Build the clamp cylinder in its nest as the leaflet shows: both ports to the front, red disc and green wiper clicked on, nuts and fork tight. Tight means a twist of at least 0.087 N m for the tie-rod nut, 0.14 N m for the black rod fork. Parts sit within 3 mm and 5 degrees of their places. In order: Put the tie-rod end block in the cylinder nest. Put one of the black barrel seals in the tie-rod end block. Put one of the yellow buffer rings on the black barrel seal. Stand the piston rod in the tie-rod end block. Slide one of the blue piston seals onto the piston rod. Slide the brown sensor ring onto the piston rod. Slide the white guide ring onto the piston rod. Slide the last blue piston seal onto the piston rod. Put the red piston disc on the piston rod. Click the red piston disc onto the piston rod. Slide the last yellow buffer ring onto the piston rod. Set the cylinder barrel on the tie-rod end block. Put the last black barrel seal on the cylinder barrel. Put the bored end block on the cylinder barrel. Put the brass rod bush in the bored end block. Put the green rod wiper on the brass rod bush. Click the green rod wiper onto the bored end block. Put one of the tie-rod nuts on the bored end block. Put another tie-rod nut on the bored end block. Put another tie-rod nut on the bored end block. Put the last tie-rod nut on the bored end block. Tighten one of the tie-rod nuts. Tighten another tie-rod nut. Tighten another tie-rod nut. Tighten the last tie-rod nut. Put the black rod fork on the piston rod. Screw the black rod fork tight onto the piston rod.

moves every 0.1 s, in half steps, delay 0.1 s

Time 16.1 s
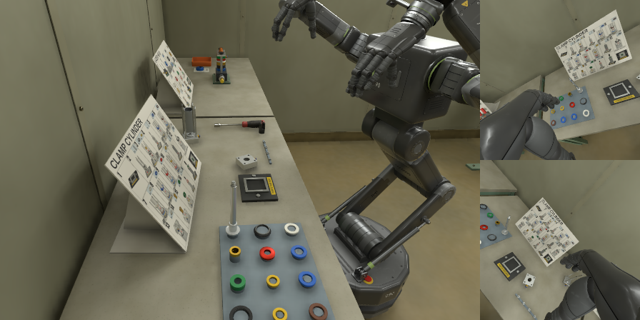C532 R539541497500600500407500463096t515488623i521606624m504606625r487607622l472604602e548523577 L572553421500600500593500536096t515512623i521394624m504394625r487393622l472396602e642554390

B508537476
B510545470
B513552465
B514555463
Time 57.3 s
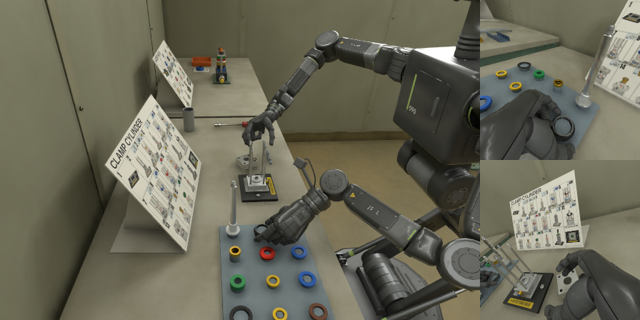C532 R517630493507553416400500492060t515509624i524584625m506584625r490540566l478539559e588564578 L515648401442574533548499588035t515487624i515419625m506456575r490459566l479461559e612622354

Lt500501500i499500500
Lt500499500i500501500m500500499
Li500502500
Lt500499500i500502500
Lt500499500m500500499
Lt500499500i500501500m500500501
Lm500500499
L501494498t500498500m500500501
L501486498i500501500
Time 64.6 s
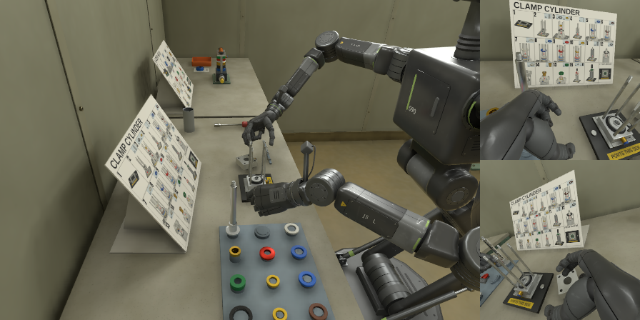C532 R517630493507553416400500492060t515509624i524584625m506584625r490540566l478539559e588564578 L515634415493575566599500511035t516488625i515419626m506457574r490459566l478460559e607602340

L505500387500524500500m500500501r500500501
L503498386500526500500
L505498387501526498500t500498500i500501500m500500499r500500499
L505498387502526501500t500496500i500504500m500501500r500501500
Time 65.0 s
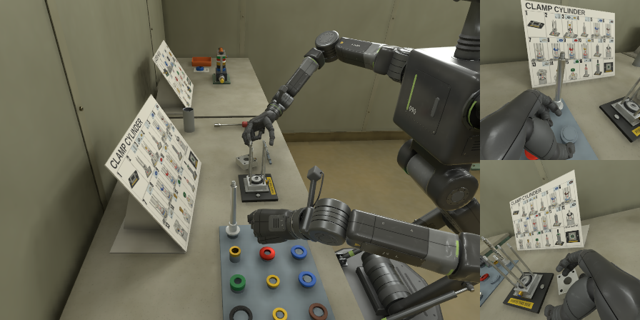C532 R517630493507553416400500492060t515509624i524584625m506584625r490540566l478539559e588564578 L515634392503575566600500495034t516487625i515421626m506456574r490460566l478460559e612596333

L506498389502526501500t500496500m500501500
L506504394500524500500t500495500i500504500m500500501r500500501
L506522415500520500500t499499500m500499500r500499500
L503540438499514502500t499499500i500502500m500499499r500499499
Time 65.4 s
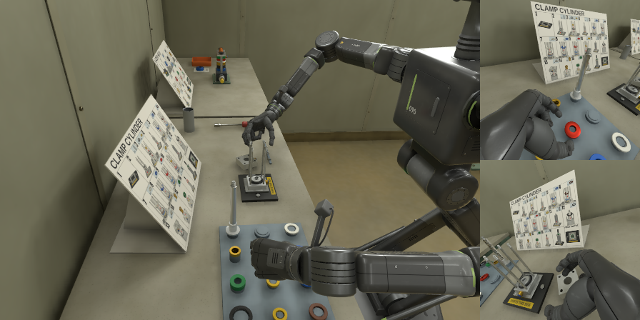C532 R517630493507553416400500492060t515509624i524584625m506584625r490540566l478539559e588564578 L517634369515574565598500478027t516483625i515425626m506457574r490460566l478460559e610596335

L503534468t500499500m500499500r499500500
L502512490498502499500t500498500i499500500m500500501r500500501
Lr500500501
hold
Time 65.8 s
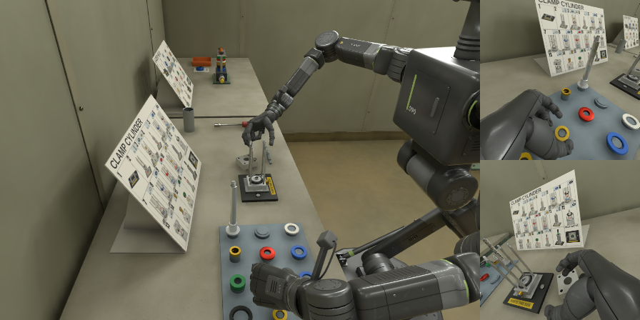C532 R517630493507553416400500492060t515509624i524584625m506584625r490540566l478539559e588564578 L517640360519574564596500472026t515482625i515426626m506456574r490460566l478460559e606598338

hold
L500498500
L500500500
L502514501
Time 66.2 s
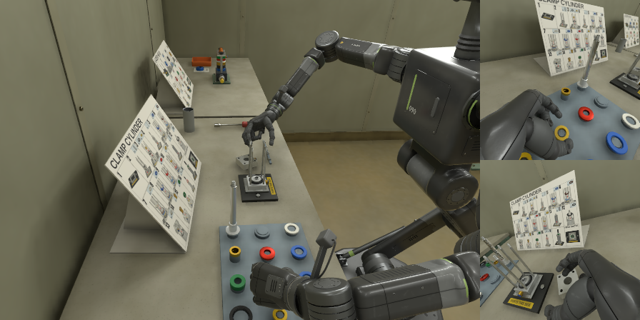C532 R517630493507553416400500492060t515509624i524584625m506584625r490540566l478539559e588564578 L517640361519574564596499472025t515481625i515426626m506456575r490460566l478460559e606597338

L501528503499502502500
L501530503
L502522501
L503512499
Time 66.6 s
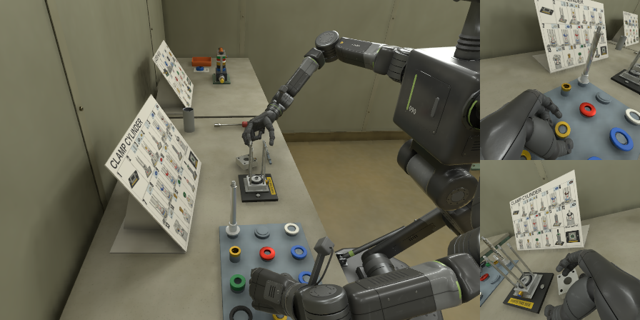C532 R517630493507553416400500492060t515509624i524584625m506584625r490540566l478539559e588564578 L517645361519575564596500471025t515481625i515426626m506456575r490460566l478460559e604599340

L502504501
hold
Lt500497500i501504500
Lt500494500i501506500
Li500506500
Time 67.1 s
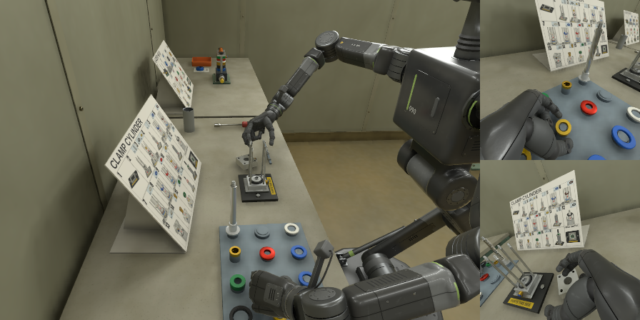C532 R517630493507553416400500492060t515509624i524584625m506584625r490540566l478539559e588564578 L517647361519575564596500471023t515480625i515427626m506456575r490460566l478460559e604600340

Lt500495500i500505500
Lt500496499i500504499m500500499r500500499
Lt500495499i500506499m500500497r500500497l501500498
L502496501t500495499
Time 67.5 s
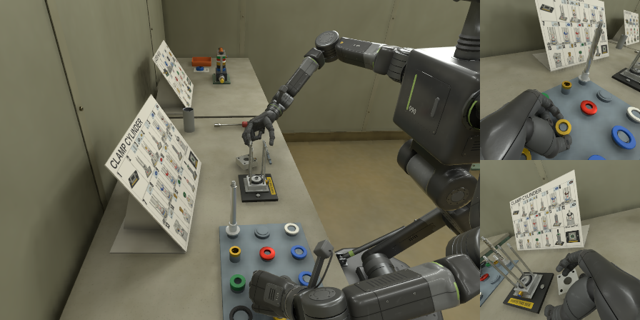C532 R517630493507553416400500492060t515509624i524584625m506584625r490540566l478539559e588564578 L517647361519575564596500471015t515474625i515432625m506456574r490460566l478460559e604600340

L502490501m500500497r500500497l501500497
L502480501m500500497r500500497
L502468501m500500497l500500498e505484487
L502462501r500499498
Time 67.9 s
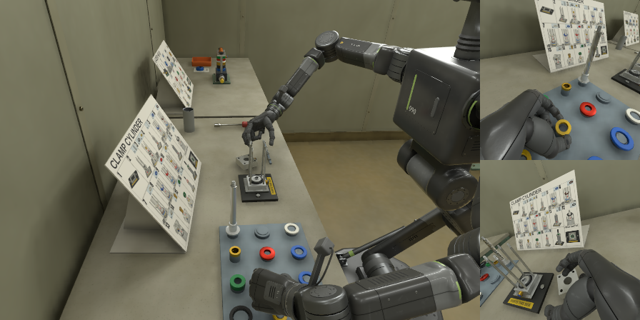C532 R517630493507553416400500492060t515509624i524584625m506584625r490540566l478539559e588564578 L517644361519575564596500471015t515474624i515433625m506456570r490460562l479460556e605599340

L503472499
L502486501
Lt500496499
hold
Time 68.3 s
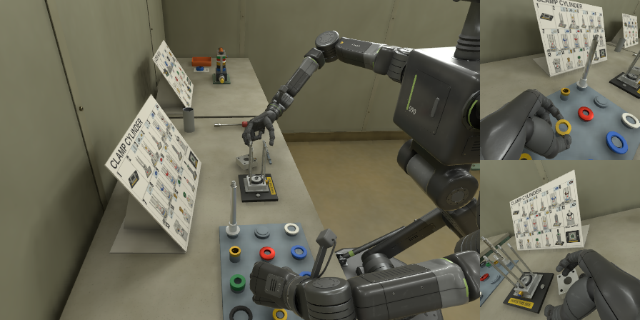C532 R517630493507553416400500492060t515509624i524584625m506584625r490540566l478539559e588564578 L517640361519575563596500471014t515474624i515433625m506456569r490459561l479460555e605597338

hold
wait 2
L504498502
hold
hold
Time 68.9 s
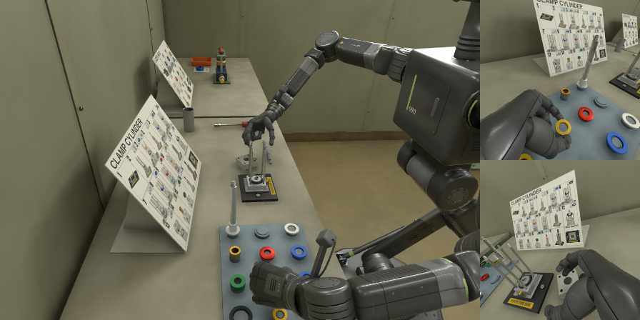C532 R517630493507553416400500492060t515509624i524584625m506584625r490540566l478539559e588564578 L517640361519575564596500471014t515474624i515433626m506456569r490459561l479460555e605597338

hold
L500476541500494500500
L498456582500486500500
L500444607502484501500
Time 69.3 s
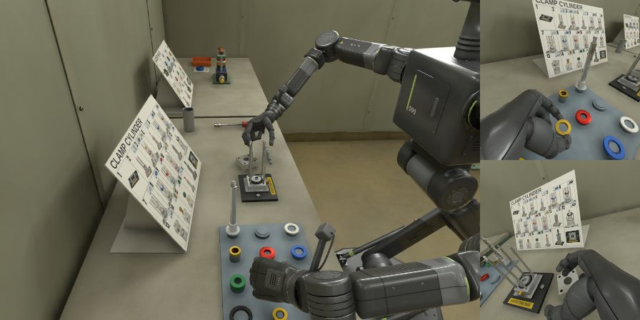C532 R517630493507553416400500492060t515509624i524584625m506584625r490540566l478539559e588564578 L517638366518575564596500474014t515474624i515433626m506456569r490459561l479460555e607597337

L501444605502484501500e518484484
L499444604502484501500e505480489
L497444603500482500500
L497446603500482500500
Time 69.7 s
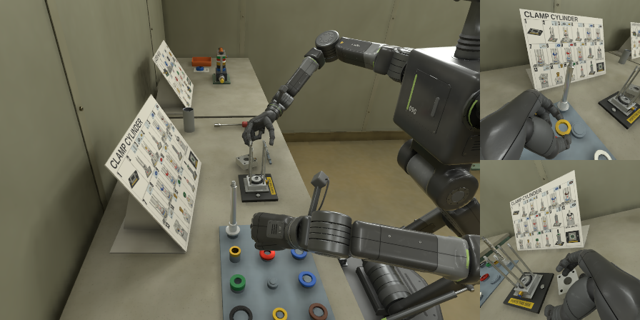C532 R517630493507553416400500492060t515509624i524584625m506584625r490540566l478539559e588564578 L516627387510575566599500485014t515474624i515433626m506456569r490459561l479460555e611594333

L497444603502484501500
L499444604502484501500
L501444605502484501500
L499444604500482500500
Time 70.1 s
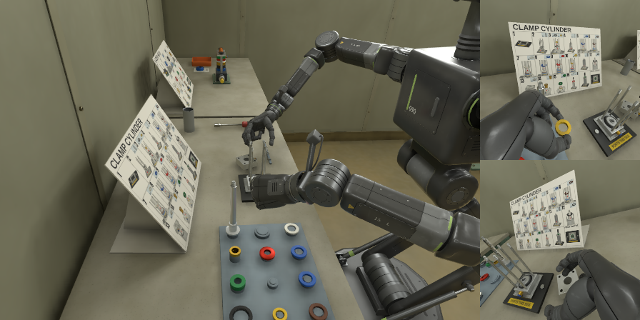C532 R517630493507553416400500492060t515509624i524584625m506584625r490540566l478539559e588564578 L515616408502575567600500496014t515474624i515433626m506456569r490459561l479460555e607591334

L497446603501482498500
L497450603501484498500
L498454606502484501500e434496559
L497464610502482501500
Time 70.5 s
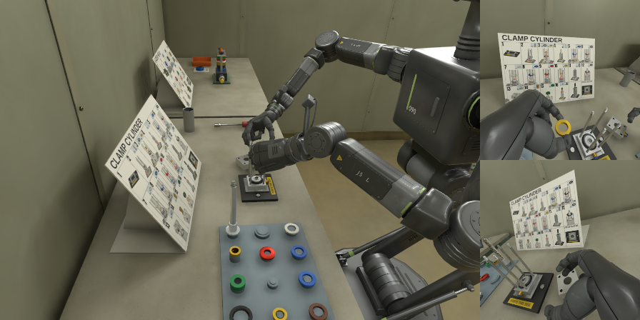C532 R517630493507553416400500492060t515509624i524584625m506584625r490540566l478539559e588564578 L514606429495574567600500508014t515474624i515433626m506456569r490459561l479460555e596591342

L498478608500482500500
L497502594500486500500
L499522574500490500500
L501524539
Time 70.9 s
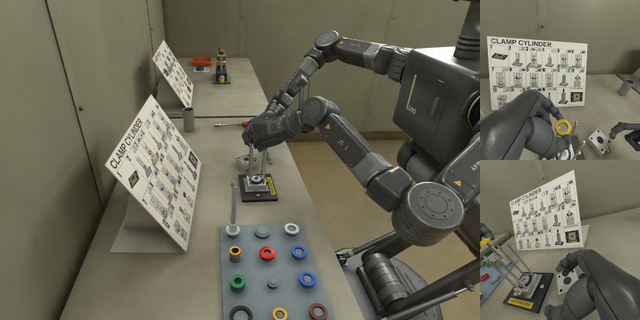C532 R517630493507553416400500492060t515509624i524584625m506584625r490540566l478539559e588564578 L512604450488574566598500518014t515474624i515433626m506456569r490459561l479460555e583592356

L502508512
L503500499502498501500
L503498497
hold
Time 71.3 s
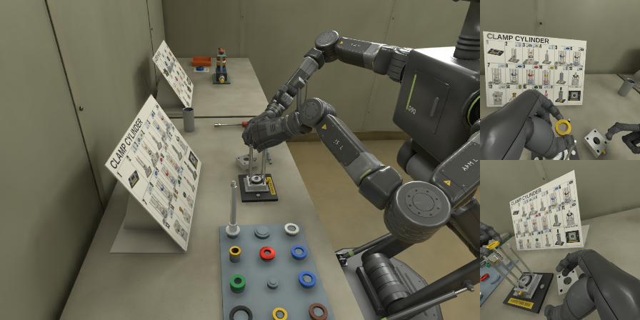C532 R517630493507553416400500492060t515509624i524584625m506584625r490540566l478539559e588564578 L512606453486574566598500520014t515474624i515433626m506456569r490459561l479460555e581595361

hold
L501498498
L501500498
L502512496497502501500
L504528495
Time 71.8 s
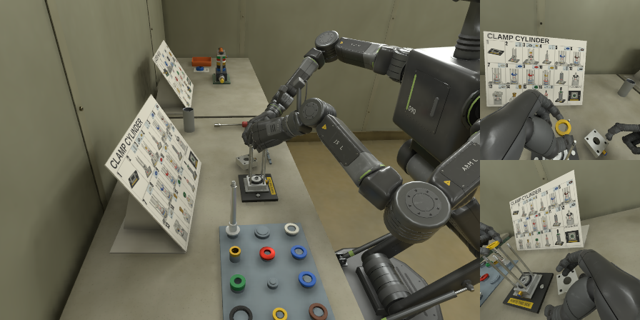C532 R517630493507553416400500492060t515509624i524584625m506584625r490540566l478539559e588564578 L512606453486574566598500520014t515474624i515433626m506456569r490459561l479460555e581595361

L504552495e512518497
L503570497
L501580498
L503588499
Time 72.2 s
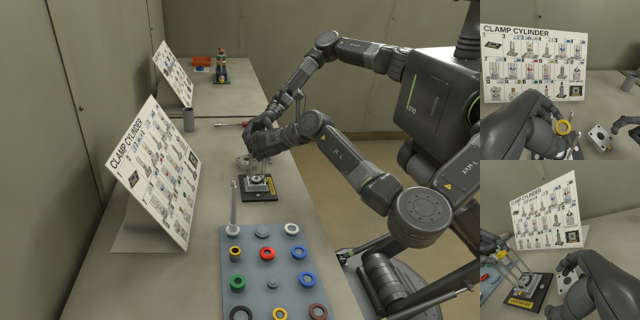C532 R517630493507553416400500492060t515509624i524584625m506584625r490540566l478539559e588564578 L512616453487575565598500520014t515474624i515433626m506456569r490459561l479460555e584599360

L503590499500500500500
L503588497e519536506
L503556497
hold
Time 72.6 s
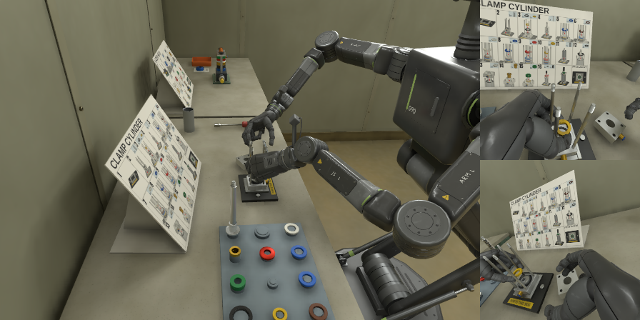C532 R517630493507553416400500492060t515509624i524584625m506584625r490540566l478539559e588564578 L512634453487575565598500519014t515474624i515433626m506456569r490459561l479460555e588607362

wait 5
L502498496
hold
hold
hold
L503504499
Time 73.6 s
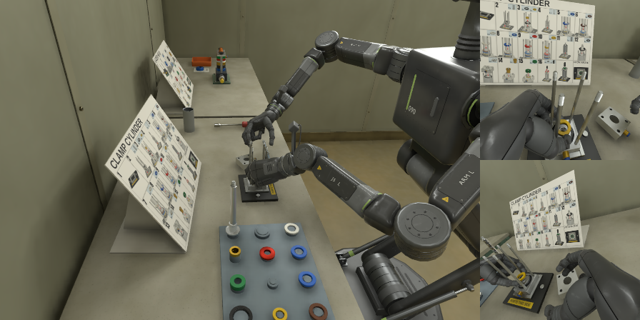C532 R517630493507553416400500492060t515509624i524584625m506584625r490540566l478539559e588564578 L512637453487575565598500519014t515474624i515433626m506456569r490459561l479460555e589608362

L504508500
L504510502
L502506501t501497499i501504499
L503502499502500501500t500499500i500501500
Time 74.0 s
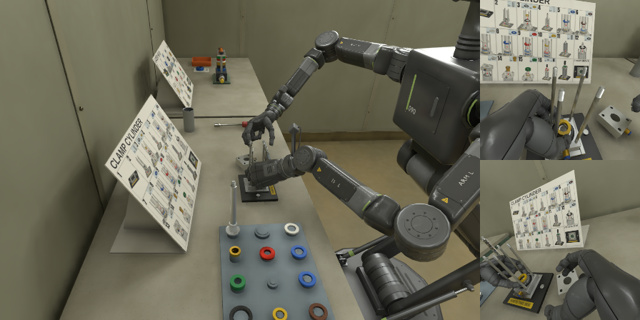C532 R517630493507553416400500492060t515509624i524584625m506584625r490540566l478539559e588564578 L512639453487575565598500520014t515474624i515433626m506456569r490459561l479460555e589609362

Lt500501500i500499500
Lt500502500
Lt500502500i500498500
Lt500503500i500498500
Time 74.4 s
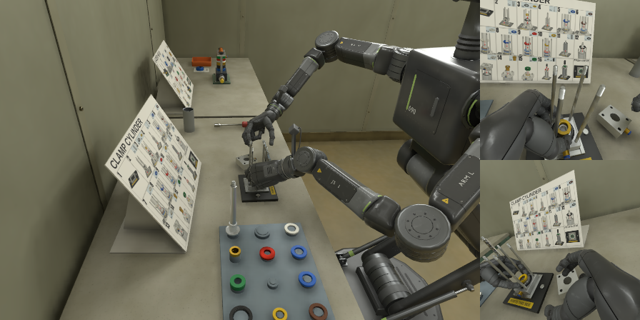C532 R517630493507553416400500492060t515509624i524584625m506584625r490540566l478539559e588564578 L512639453487574566598500520016t515475624i515432626m506456569r490459561l479460555e590609362

Lt500506500i500493500m500500501r500500501l500500501
Lt500511500i500489500m500500502r500500502l500500502
Lt500511500i500488500m500501503r500501503l500501502
Lm500500504r500501503l501501502
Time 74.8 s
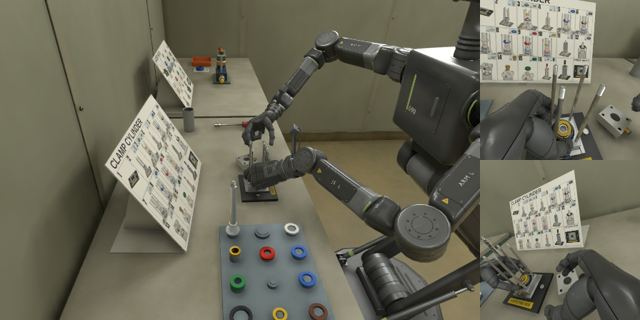C532 R517630493507553416400500492060t515509624i524584625m506584625r490540566l478539559e588564578 L512640453487574566598500520028t515483624i515423626m506456570r490459562l478460557e590609362

Li500497500r500500502l500500502
Lr500500502l500500502
Lm500500501
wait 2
L504484471
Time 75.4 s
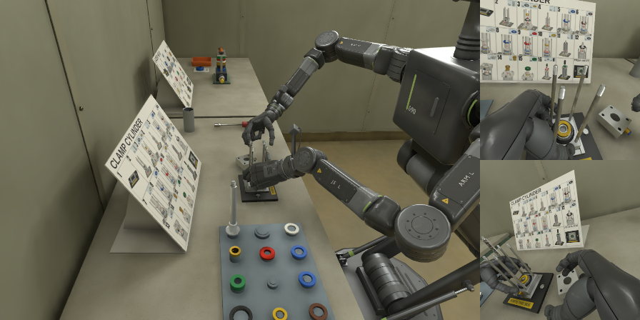C532 R517630493507553416400500492060t515509624i524584625m506584625r490540566l478539559e588564578 L512640453487574566598500520037t515489624i515418626m506457574r490460566l478461559e590609362

L505470441t500499500
L504452419
L502438418t500497500i500502499
L492422427500502500500t500497500i500502500e508438445
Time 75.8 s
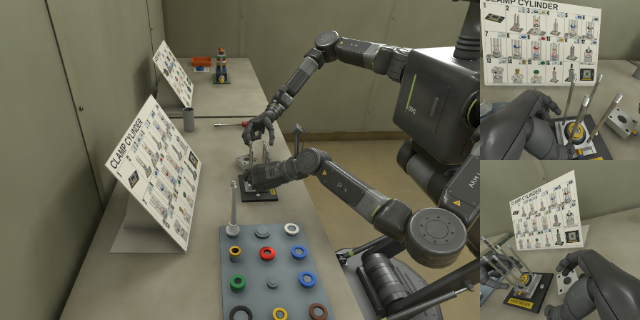C532 R517630493507553416400500492060t515509624i524584625m506584625r490540566l478539559e588564578 L513635444487574566598500520036t515488624i515418626m506457574r490460566l478461559e593606355

L485414439501504498500t500495500i500504500m500500498r500500498l501499498
L479408448501506498500i500504500m500500501r500500501l501500500
L476406449500506500500m499500500r499500500
L473406445500506500500t500496500i500505500m500500498r500500499l500500499
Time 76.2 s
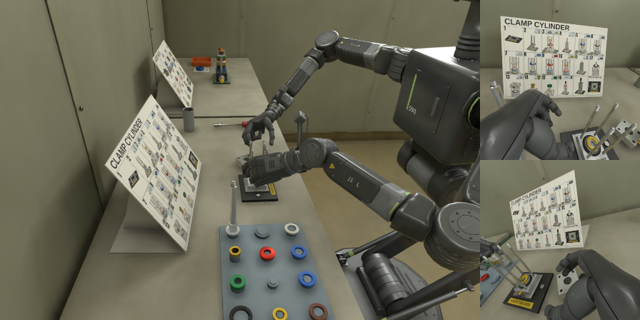C532 R517630493507553416400500492060t515509624i524584625m506584625r490540566l478539559e588564578 L510618431488574566598500518030t515484624i515422626m506457573r490460565l479461558e594594345

L471414440500506500500i500504500m500500501r500500501l500500501
L466432431500506500500t500496500i500505500m500500501r500500501
L461450418500506500500t499500500i500501500m500500502l500500501
L457482412500506500500t500497499i500504499m500500499r500500499l500500499
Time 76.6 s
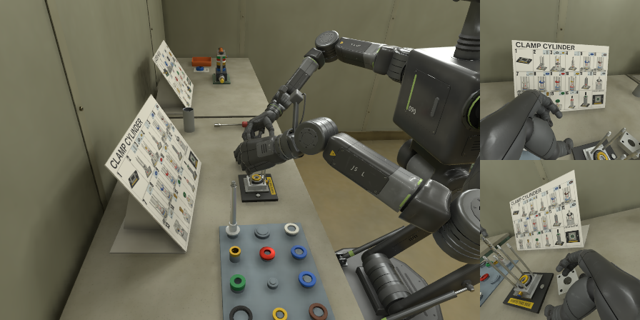C532 R517630493507553416400500492060t515509624i524584625m506584625r490540566l478539559e588564578 L504602418491574566599500514024t515480624i515427625m506457574r490460566l479461559e593584342

L457510412500506500500t500499500i500501500m500499500r500499500l501500500
L467540429t500498500i500503500r500500499l501500500
L479556452499504502500t500498500i500503500m500500498r500500498l500500499e504516502
L492544477t500499500i499500500m500500501r500500501l499500500
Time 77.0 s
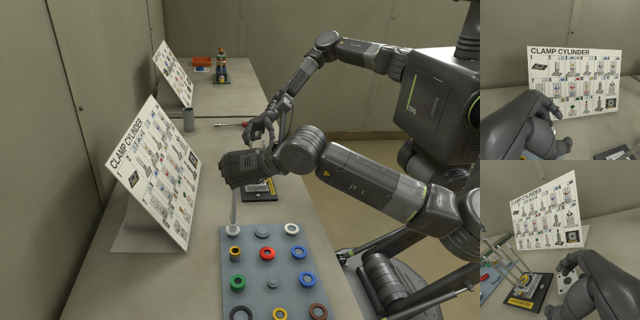C532 R517630493507553416400500492060t515509624i524584625m506584625r490540566l478539559e588564578 L496602402494574567600499510021t515478624i515429625m506456574r490459566l479461559e594584341

Li500499500r500500501l500500501
hold
hold
hold
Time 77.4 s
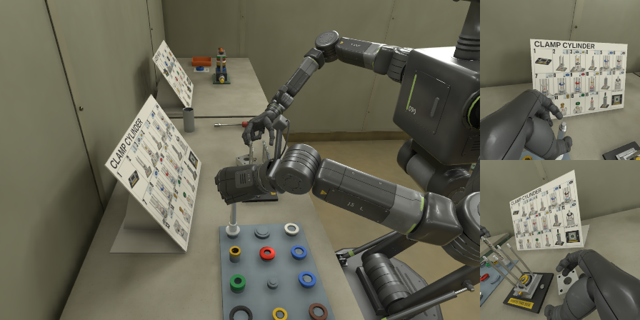C532 R517630493507553416400500492060t515509624i524584625m506584625r490540566l478539559e588564578 L494608399494574567600500509020t515478624i515429625m506456574r490460566l479461560e595585341

hold
hold
L501498503
hold
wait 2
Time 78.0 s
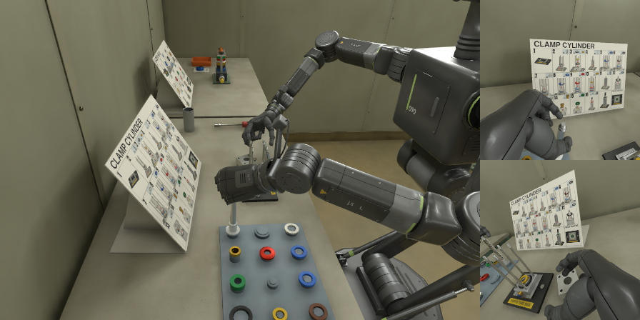C532 R517630493507553416400500492060t515509624i524584625m506584625r490540566l478539559e588564578 L494608399494574567600500509020t515478624i516429625m506456574r490460566l479461560e594585341

L503510499
L503520497t500498500i500502500
L503518499t500496500i500504500
L501506498
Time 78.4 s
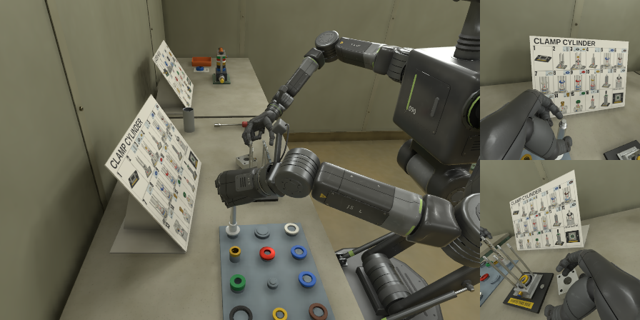C532 R517630493507553416400500492060t515509624i524584625m506584625r490540566l478539559e588564578 L495611399494575566600500509019t515477624i516429625m506456574r490460566l479461560e595586341

Lt500497500i500504500
Lt499497500i499504500
Li499504500
Lt500497500i500505500
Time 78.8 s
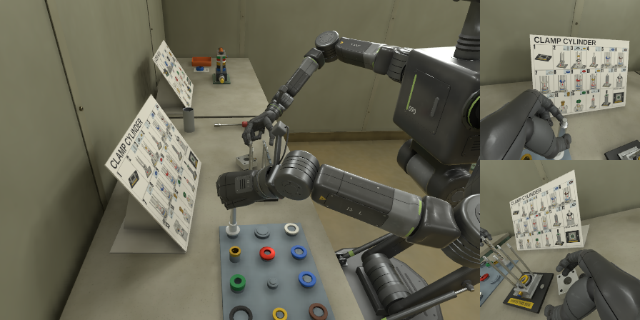C532 R517630493507553416400500492060t515509624i524584625m506584625r490540566l478539559e588564578 L494612399494574567600500509013t515473624i515434625m506456574r490460566l479461560e595587341

Lt500497500i500505500
Lt500497500i500505500
Lt500497500i500505500
Lt500497500i501506500
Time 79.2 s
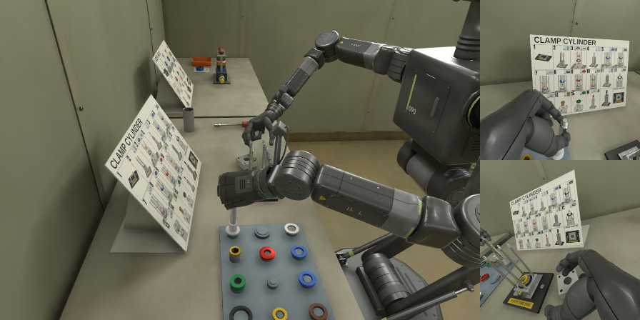C532 R517630493507553416400500492060t515509624i524584625m506584625r490540566l478539559e588564578 L494612399494574567600500509007t515469624i515439626m506456574r490460566l479461560e595587341

Lt500496501i500501500
Lt500494498i501508497m500500499r500500499l500500499
Lt502486495i503515494m500500497r500500497l500500497
L502496501t502480492i504522491l501500497
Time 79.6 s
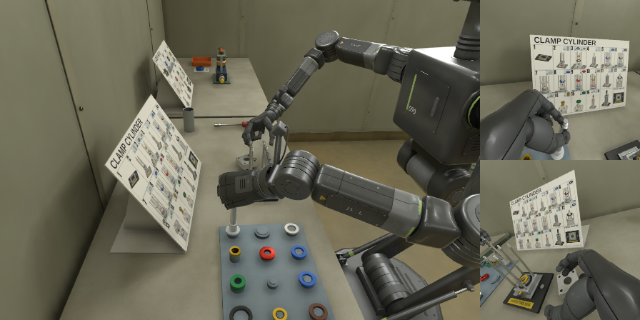C532 R517630493507553416400500492060t515509624i524584625m506584625r490540566l478539559e588564578 L494612399494574566600500509005t515468625i516441626m506456574r490460566l479461560e595587341

L502488501m500500497r500500497
L502478501t502480493m500500497r500500497l501499497
L503466499500498500500m500500497
L503460499m500500497r500500497
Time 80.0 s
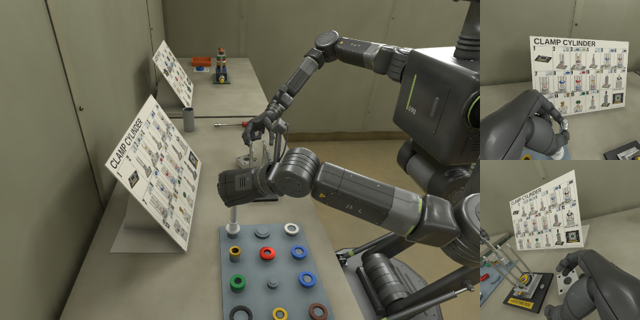C532 R517630493507553416400500492060t515509624i524584625m506584625r490540566l478539559e588564578 L494610399494574567600500509003t514468624i516443625m506456570r490460562l479460556e595586341

L503468499500500500500t503479493m500500497r500500497l500500498
hold
Lm500500497r500499497l500500498
hold
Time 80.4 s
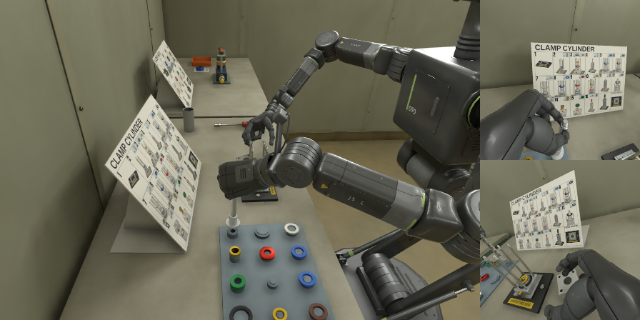C532 R517630493507553416400500492060t515509624i524584625m506584625r490540566l478539559e588564578 L494605399494575566600500509003t514467624i516442625m506456567r490460559l479460553e594584341

hold
L518470529t504480493m500500497r499499499l500499499
L534444558
L542428575500500500500
L542430575m500499499r500499499l500499499
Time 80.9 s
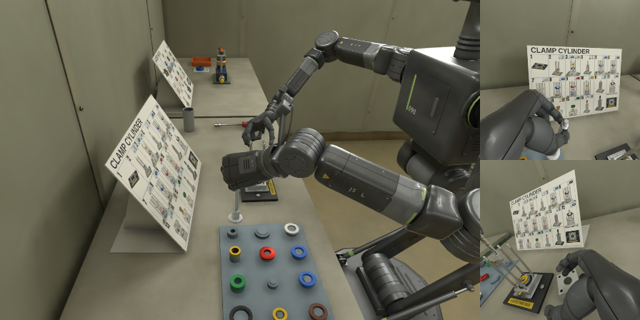C532 R517630493507553416400500492060t515509624i524584625m506584625r490540566l478539559e588564578 L497600404494574567600500509003t515467624i516442625m506456564r490458557l479459552e594582341

L540432574
L539434571e479468513
L540432574501502498500
L539432576
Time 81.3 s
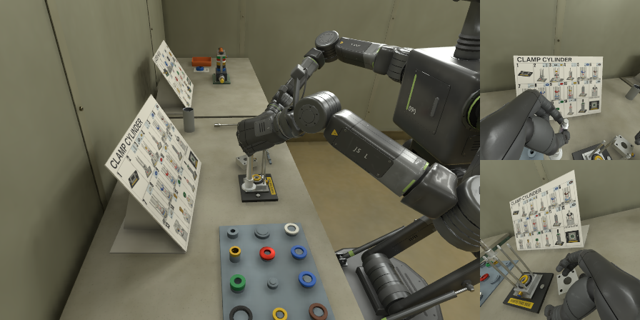C532 R517630493507553416400500492060t515509624i524584625m506584625r490540566l478539559e588564578 L505587419494575566600499509004t515467624i516442625m506455563r490458556l478458551e591577342

L534434578
L528436582
L518442586
L510452589501500498500
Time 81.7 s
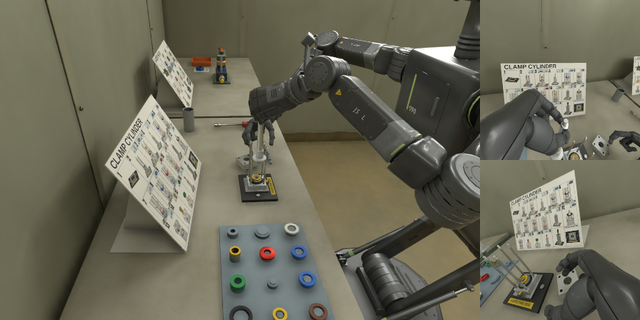C532 R517630493507553416400500492060t515509624i524584625m506584625r490540566l478539559e588564578 L511574435495574567600499509004t515467624i516442625m506455563r490458556l478458551e584571348

L502476577e462478553
L500500561e475490539
L500508530
L502500510
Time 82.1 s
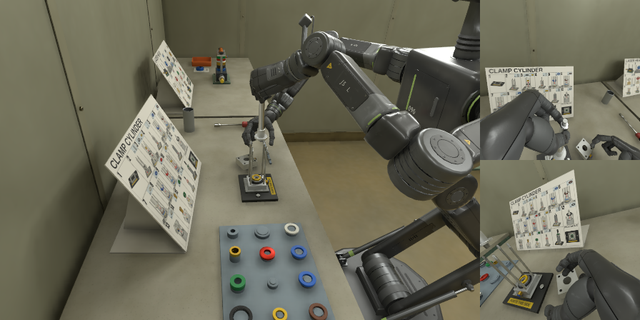C532 R517631493507553416400500492060t515509624i524584625m506584625r490540566l478539559e588564578 L512570452496575567600497509004t516467624i516442625m506455563r490458556l478458551e576566359

L503496497502500501500
hold
hold
hold
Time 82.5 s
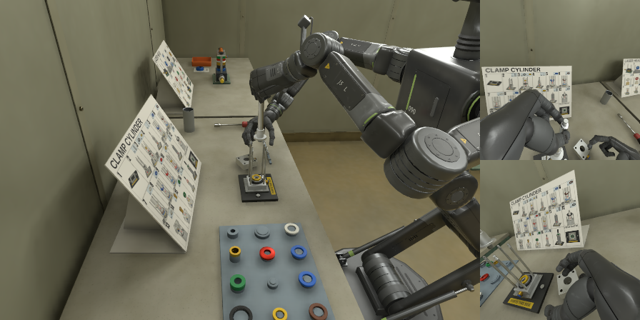C532 R517630493507553416400500492060t515509624i524584625m506584625r490540566l478539559e588564578 L512570453496574567600498509004t515467624i516442625m506455563r490458556l478458551e575566360

L499514497
L497534497
L499560497
L501574498
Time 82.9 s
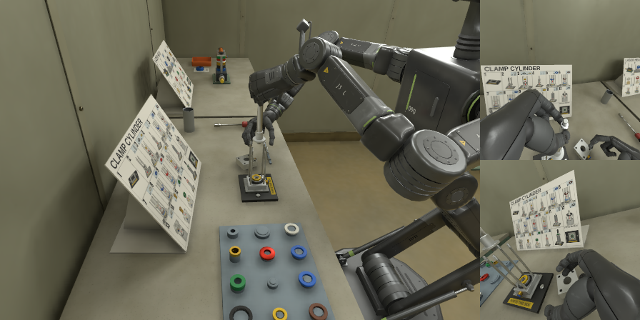C532 R517630493507553416400500492060t515509624i524584625m506584625r490540566l478539559e588564578 L511573453496574567600498509004t515467624i516442625m506455563r490458556l478458551e576569360

L503584499
L503582497e513542490
L503586497e515544491
L502578496e513540495
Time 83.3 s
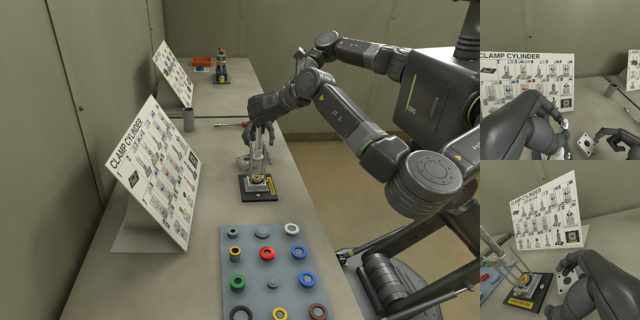C532 R517630493507553416400500492060t515509624i524584625m506584625r490540566l478539559e588564578 L511590453496574567600498509004t515467624i516442625m506455563r490458556l478458551e578578358

L503550499e507526499
L503516499
hold
L503496497
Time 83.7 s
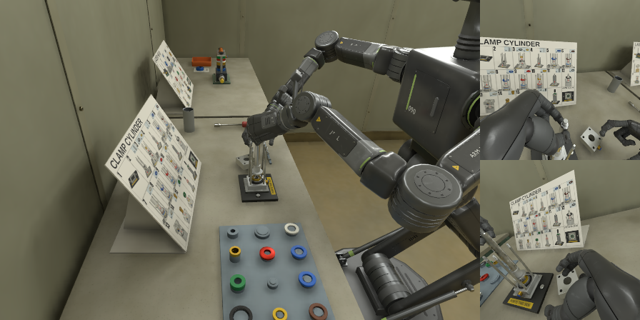C532 R517630493507553416400500492060t515509624i524584625m506584625r490540566l478539559e588564578 L511601453496574567600498509004t515467624i516442625m506455563r490458556l478458551e579583357

hold
hold
hold
L502496496
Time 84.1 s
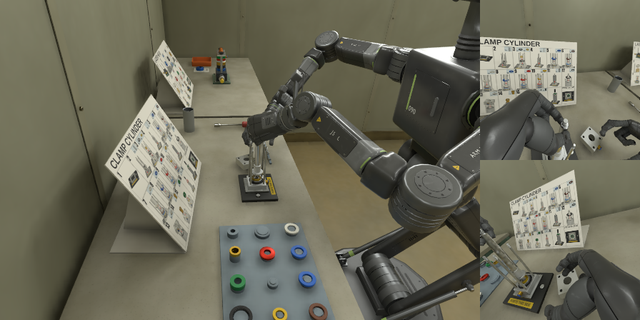C532 R517630493507553416400500492060t515509624i524584625m506584625r490540566l478539559e588564578 L511601453496574567600498509004t515467624i516442625m506455563r490458556l478458551e579583357

hold
hold
hold
L502498496499500502500
